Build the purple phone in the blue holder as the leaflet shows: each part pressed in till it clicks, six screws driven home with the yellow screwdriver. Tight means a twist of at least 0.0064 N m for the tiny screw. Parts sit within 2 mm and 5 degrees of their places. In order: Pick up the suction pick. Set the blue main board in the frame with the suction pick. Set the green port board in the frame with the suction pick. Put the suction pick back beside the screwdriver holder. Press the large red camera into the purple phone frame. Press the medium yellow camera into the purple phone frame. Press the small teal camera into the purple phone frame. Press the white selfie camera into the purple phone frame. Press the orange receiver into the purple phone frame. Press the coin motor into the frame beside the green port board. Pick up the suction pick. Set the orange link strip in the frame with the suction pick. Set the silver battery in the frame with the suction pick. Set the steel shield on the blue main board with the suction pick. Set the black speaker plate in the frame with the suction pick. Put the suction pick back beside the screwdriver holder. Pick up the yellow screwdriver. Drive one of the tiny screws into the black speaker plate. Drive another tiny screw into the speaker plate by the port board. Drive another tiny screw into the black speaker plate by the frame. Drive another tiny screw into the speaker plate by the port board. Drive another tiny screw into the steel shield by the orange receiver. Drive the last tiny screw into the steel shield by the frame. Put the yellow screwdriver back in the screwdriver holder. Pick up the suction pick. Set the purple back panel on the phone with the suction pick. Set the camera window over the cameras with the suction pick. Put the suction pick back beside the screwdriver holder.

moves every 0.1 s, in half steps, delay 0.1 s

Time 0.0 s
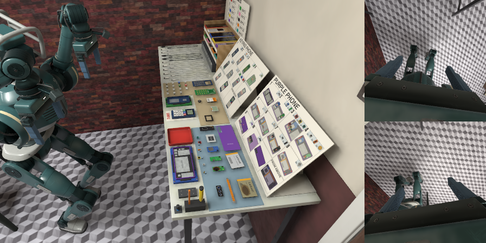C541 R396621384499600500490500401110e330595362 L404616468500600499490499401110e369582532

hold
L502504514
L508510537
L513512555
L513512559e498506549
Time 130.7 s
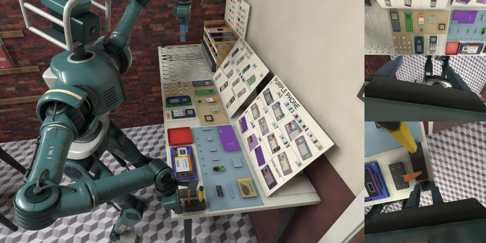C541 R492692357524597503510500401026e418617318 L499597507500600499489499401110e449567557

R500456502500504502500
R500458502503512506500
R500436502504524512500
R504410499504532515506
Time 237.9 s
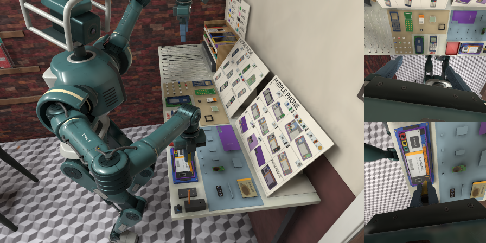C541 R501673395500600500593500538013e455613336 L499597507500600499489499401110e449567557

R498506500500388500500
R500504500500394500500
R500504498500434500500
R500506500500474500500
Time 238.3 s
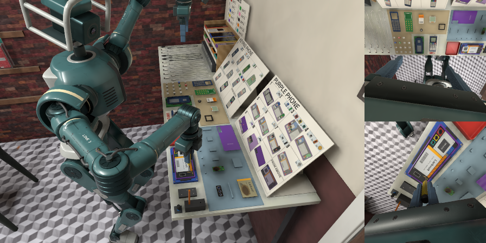C541 R501673395499600500549500587013e455614336 L499597507500600499489499401110e449567557

R500508500
R498508500
hold
hold
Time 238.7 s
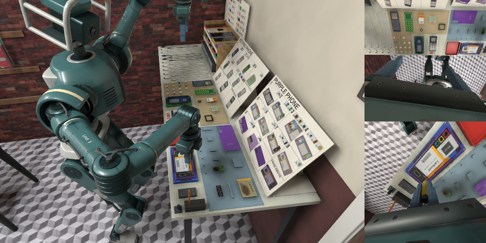C541 R501674395500600500545500589013e455614336 L499597507500600499489499401110e449567557

R500508500
hold
hold
R498502500
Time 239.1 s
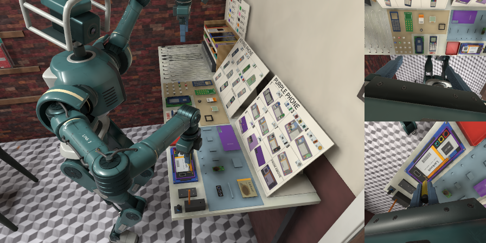C541 R501674395500600500545500589013e455614336 L499597507500600499489499401110e449567557

R498496502
Re500494500
R500498500
R500504500
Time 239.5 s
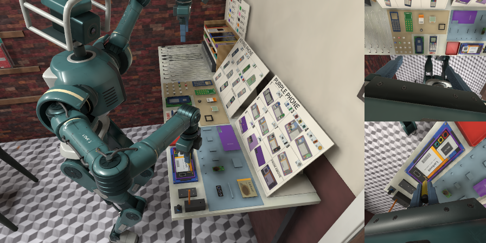C541 R501673395500600500545500589013e455614336 L499597507500600499489499401110e449567557

R500506500
R500506500
R500508500
hold
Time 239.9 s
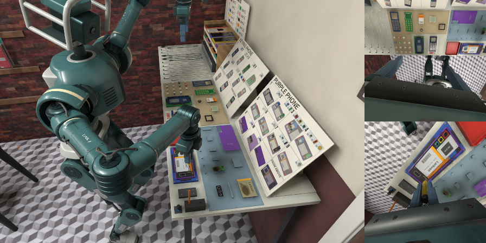C541 R501674395500600500545500589013e456614336 L499597507500600499489499401110e449566557

hold
hold
hold
hold
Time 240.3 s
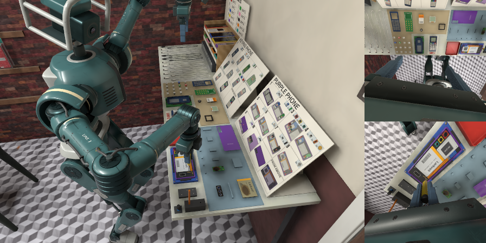C541 R501674395500600500545500589013e456614336 L499597507500600499489499401110e449566557

R500508500502544500500
R500508500502590500500
R500508500500610500500e500498500
R500508500500610502500e503492504
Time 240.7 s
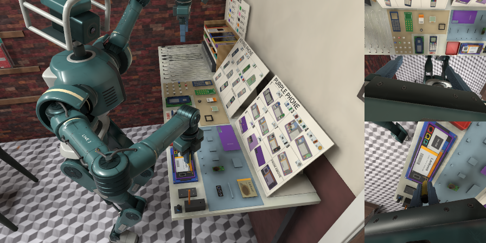C541 R501674395500600501578500563013e455614336 L499597507500600499489499401110e449566557

R500508500500610502500
R500508500500604500500
R500508500500568500500
hold
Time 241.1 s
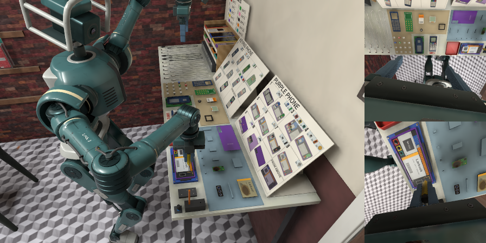C541 R501674395500600500600500491013e455613336 L499597507500600499489499401110e449567557

R500502500
R500496500
R500492500
R500488500
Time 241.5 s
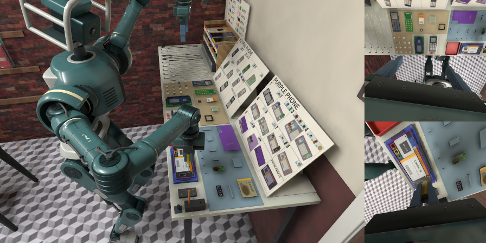C541 R501673395500600501599500489013e455613336 L499597506500600499489499401110e449567557

hold
hold
hold
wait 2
R500498498500482500500
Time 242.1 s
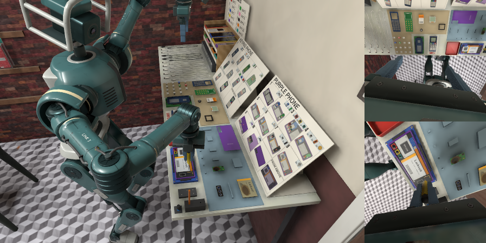C541 R501672395500600501599500489013e455612336 L499597507500600499489499401110e449567557

R501494494500458500500
R502492488500426500500
R503494479500400500500
R505496469500388500500
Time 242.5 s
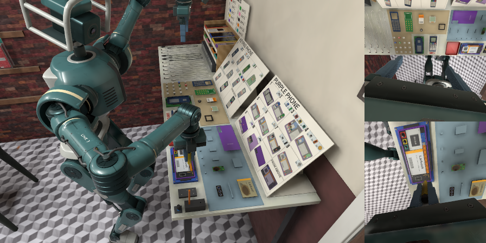C541 R501671392499600501593500538013e454613335 L499597507500600499489499401110e449567557

R506498461500386500500e481500485
R507498454500386500500e477498481
R508500450500384498500e477500483
R508504450500382500500e477504483
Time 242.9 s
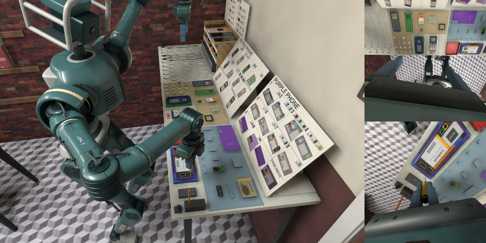C541 R503671383500600501533500594013e449613331 L499597507500600499489499401110e449567557

R507506456500384500500e479504485
R505510469500384500500
R504512477500386498500
R504512487500394500500
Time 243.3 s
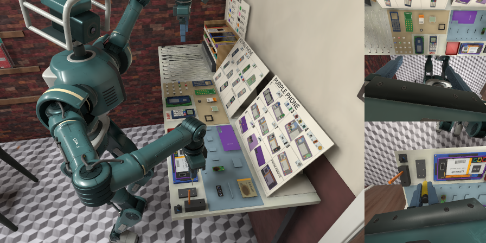C541 R504672376500600500451499587013e446614329 L499597507500600499489499401110e449566557

R501508494500412500500
R500504498500446500500
R500502500
hold
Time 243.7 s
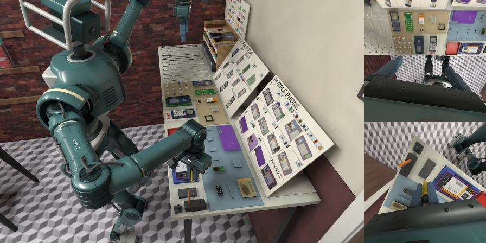C541 R504674375500600500420499560013e446615328 L499597507500600499489499401110e449566557

R500500500500500500500
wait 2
R500508502
R501514504
R500514502
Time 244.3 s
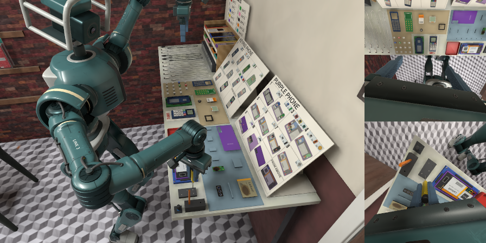C541 R504674375500600500420499560013e446616329 L499597507500600499489499401110e449566557

R500510500
R500506500
hold
hold
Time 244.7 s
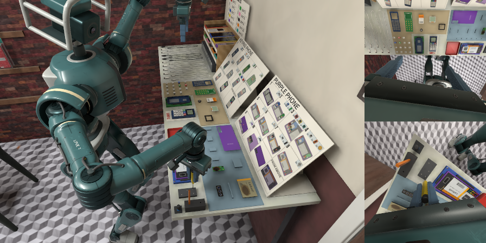C541 R504676375500600500420500560013e446616329 L499597507500600499489499401110e449566557

R500500500
R500496500
R500490500
R500486500500498500500
R500488500
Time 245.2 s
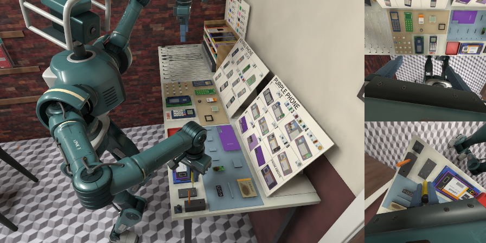C541 R504674375500600500420499560013e446616329 L499597507500600499489499401110e449566557

R500492502500490500500
R498490502500456500500
R493486505500418500500e498488500
R488484512500398500500
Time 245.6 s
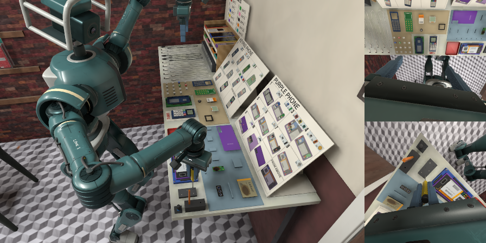C541 R504672376500600500409499541013e446615329 L499597507500600499489499401110e449566557

R480486517500394500500
R475490522500392500500
R470496527500392500500
R468498529500392500500
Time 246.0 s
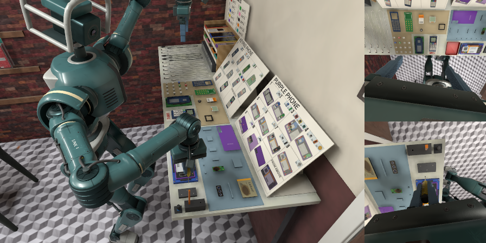C541 R499670381500600500411500455013e445614328 L499597506500600499489499401110e448567556

R468500529500390502500e502496502
R472502527500392502500e502492502
R475502524500390500500
R480506517500392500500
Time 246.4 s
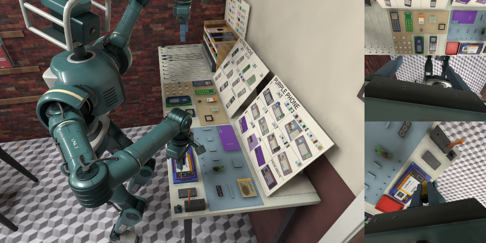C541 R493670386500600500470500404013e445614328 L499597507500600499489499401110e449567557

R486506512500394500500
R491506509500402502500
R495504505500414502500
R498504502500448500500
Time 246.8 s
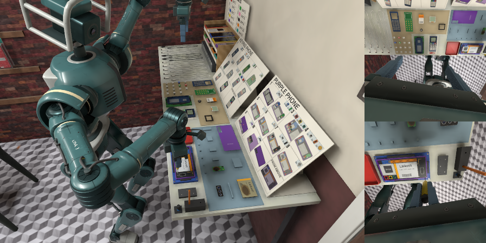C541 R490671388499600500541500409013e446615328 L499597507500600499489499401110e449567557

hold
R500500500
R500498500500500500500
hold
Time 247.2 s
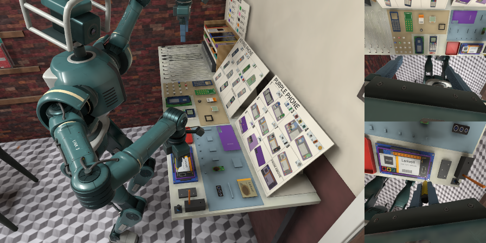C541 R490671388500600500548500412013e446615328 L499597507500600499489499401110e449567557

hold
hold
R500504498
R500508498
R500508498
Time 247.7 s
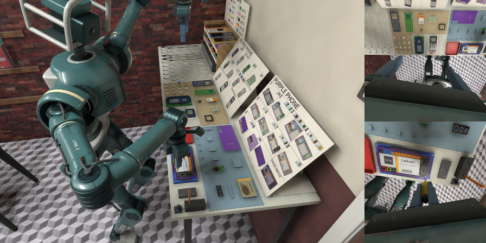C541 R490672388500600500548500412013e446615328 L499597507500600499489499401110e449567557

R500506500
R500506500
R500508500
hold
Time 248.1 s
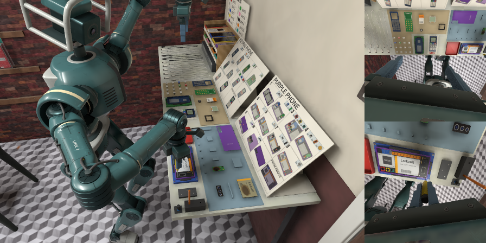C541 R490673388500600500548500412013e446616328 L499597507500600499489499401110e449567557

hold
hold
hold
hold
R498502500
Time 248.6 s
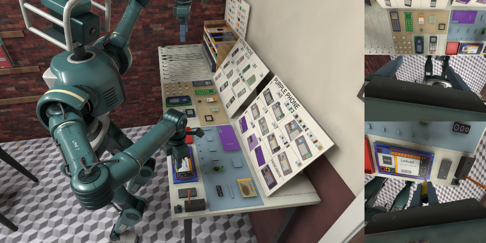C541 R490673388500600500548500412013e446616328 L499597507500600499489499401110e449567557

R498496498
R500498498
R500500500
R500506502
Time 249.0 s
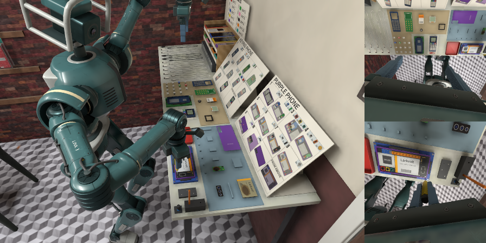C541 R490673388500600500548500412013e445616328 L499597507500600499489499401110e449567557

R500508500
hold
hold
hold
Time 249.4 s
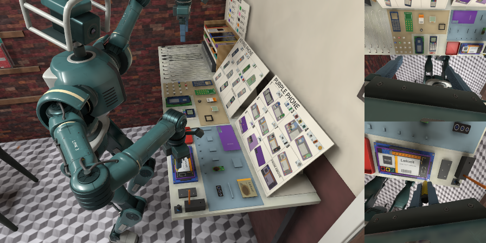C541 R490673388500600500548500412013e445616328 L499597507500600499489499401110e449567557

hold
hold
hold
hold
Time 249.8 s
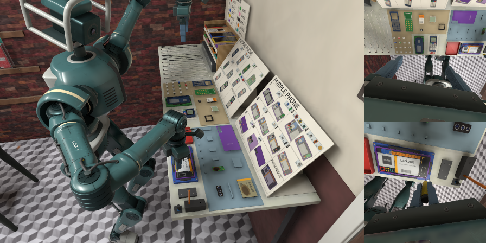C541 R490673388500600500548500412013e445616328 L499597507500600499489499401110e449567557

R500496498
R499492496e498492498
R500494498e498492498
R498502500e498494498
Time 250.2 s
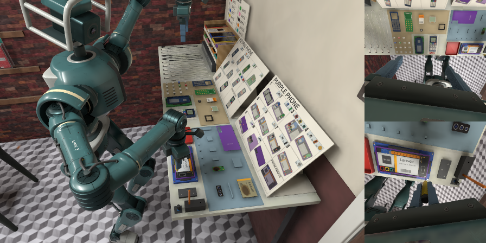C541 R490672388500600500548500412013e445615328 L499597506500600499489499401110e449566557

R500506500
R500506500
R500504500
hold
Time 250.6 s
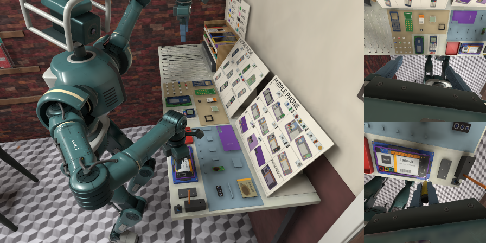C541 R490674388499600500548500412013e445615328 L499597507500600499489499401110e449567557

hold
R500494502
R499490504
R499494504
R500502502
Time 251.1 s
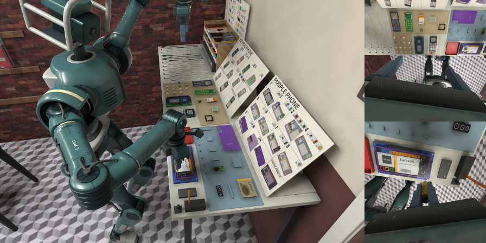C541 R490673388500600500548500412013e445615328 L499597506500600499489499401110e449567557

R500508500
R500508500
hold
hold
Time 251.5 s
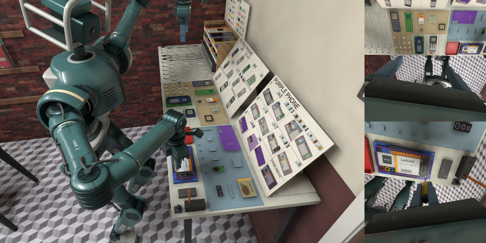C541 R490673388500600500548500412013e445615328 L499597507500600499489499401110e449567557

hold
R502498498
R504492497
R504494499
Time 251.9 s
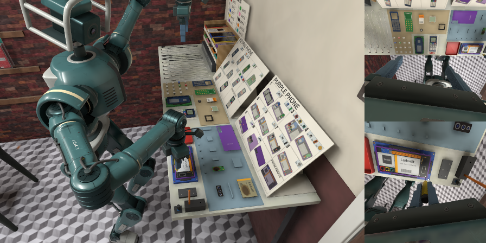C541 R490673388500600500548500412013e445615328 L499597507500600499489499401110e449567557

R502502500
R500508500
R500508500
hold
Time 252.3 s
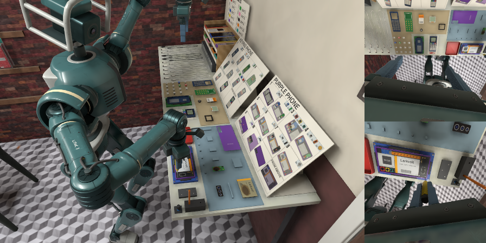C541 R490673388500600500548500412013e445615328 L499597507500600499489499401110e449567557

hold
hold
hold
hold
R500500500
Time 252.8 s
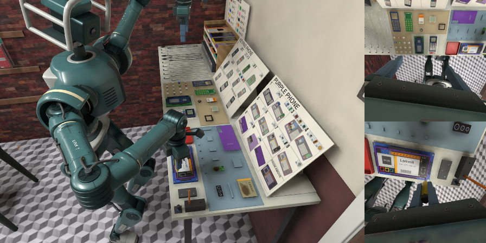C541 R490673388500600500548500412013e446615328 L499597507500600499489499401110e449567557

R498496500
hold
R500500500
R500504500
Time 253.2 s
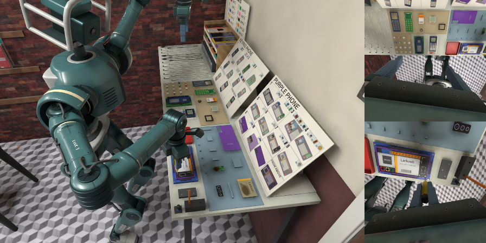C541 R490673388500600500548500412013e445615328 L499597507500600499489499401110e449567557

R500506500
R500506500
R500508500
hold
R500510500
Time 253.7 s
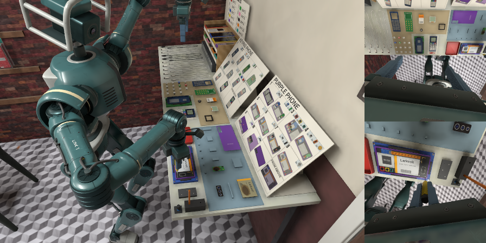C541 R490674388500600500548500412013e445616328 L499597507500600499489499401110e449567557

hold
hold
hold
hold
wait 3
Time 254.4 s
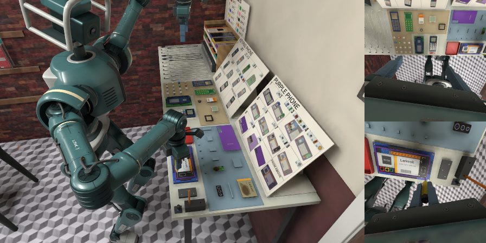C541 R490674388500600500548500412013e446616328 L499597507500600499489499401110e449567557

hold
hold
hold
hold
hold
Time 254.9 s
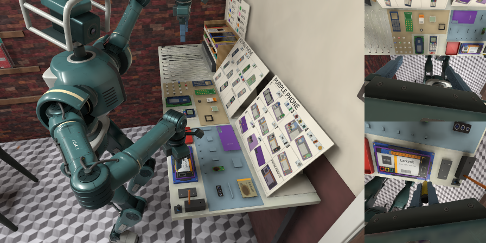C541 R490674388500600500548500412013e446616328 L499597507500600499489499401110e449567557

hold
hold
hold
hold
hold
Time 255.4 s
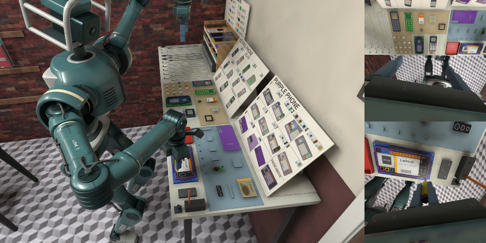C541 R490674388500600500548500412013e446616328 L499597507500600499489499401110e449567557

hold
hold
hold
hold
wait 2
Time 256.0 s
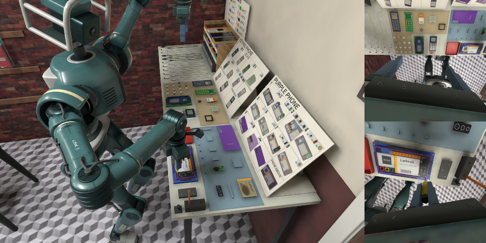C541 R490674388500600500548500412013e446616328 L499597507500600499489499401110e449567557

hold
hold
hold
hold
hold
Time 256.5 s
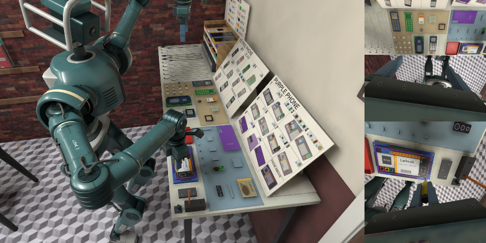C541 R490674388500600500548500412013e446616328 L499597507500600499489499401110e449567557

hold
hold
hold
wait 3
R500508500502546500500
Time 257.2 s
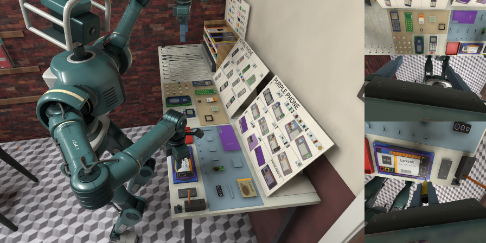C541 R490674388500600500548500412013e446616328 L499597507500600499489499401110e449567557

R500508500502592500500
R502510500500612500500
R502510500500614500500e500498500
R500508500500616500500
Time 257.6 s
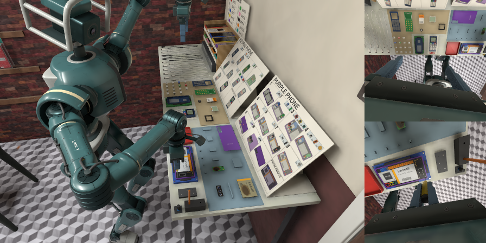C541 R490674388499600500487500401013e446616328 L499597507500600499489499401110e449567557

R500508500500616498500
R500508500500614498500
R500508500502614500500
R500508498502614500500e498498500
